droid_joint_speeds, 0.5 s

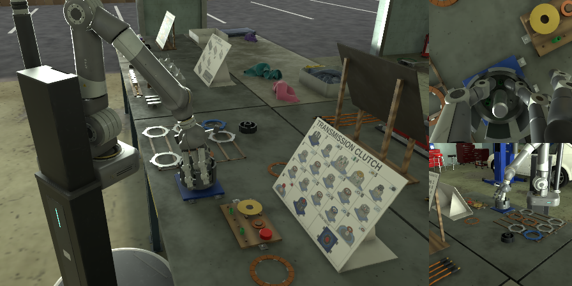R joints 76 -6 15 144 -5 26 84, 245 -341 923, 15 -31 -94, -90 -44 0, 17, tips 0 -22 175, 30 105 171, 0 19 177, -30 104 172. Torso joints 673. Base. Camera -611 -1086 1601, 69 57 -45, 64 -77 0

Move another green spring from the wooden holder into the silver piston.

[-0.02, -0.18, -0.10, -0.16, -0.02, 0.40, -0.24, 0.87, 0.000, 0.000, 0.000, 0.000, 0.025, -0.016, 0.000, -0.002, 0.000, 0.000, 0.027, -0.018, 0.000, 0.000, 0.000, 0.000]
